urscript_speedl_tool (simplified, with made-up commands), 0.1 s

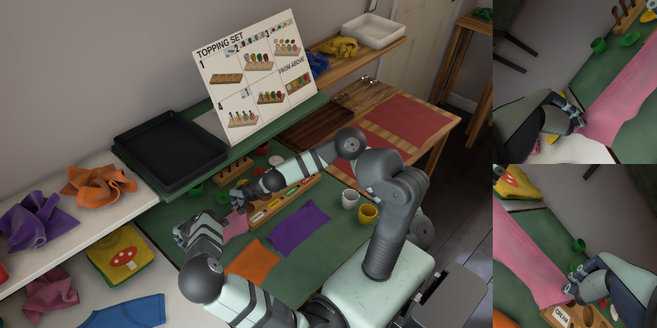R -37 1030 880, 0 100 0, -68 0 74, 0, tips 13 28 104, 18 40 105, 4 39 106, -11 38 102. L -186 1031 743, 0 100 -1, 67 -1 -74, 0, tips 13 -34 105, 17 -43 106, 3 -42 105, -10 -38 102. Base. Camera 1165, -1 69 73, 100 1 0

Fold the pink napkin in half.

right: speedl(in_tool([0.000, 0.000, 0.000, 0.00, 0.00, 0.00]), a=5)
right: rq_move(255)
right: set_thumb([0.000, 0.000, 0.000])
right: set_index([0.000, 0.000, 0.000])
right: set_middle([0.000, 0.000, 0.000])
right: set_ring([0.000, 0.000, 0.000])
left: speedl(in_tool([0.000, 0.000, 0.000, 0.00, 0.00, 0.00]), a=5)
left: rq_move(255)
left: set_thumb([0.000, 0.000, 0.000])
left: set_index([0.000, 0.000, 0.000])
left: set_middle([0.000, 0.000, 0.000])
left: set_ring([0.000, 0.000, 0.000])
set_base([0.000, 0.000, 0.00])
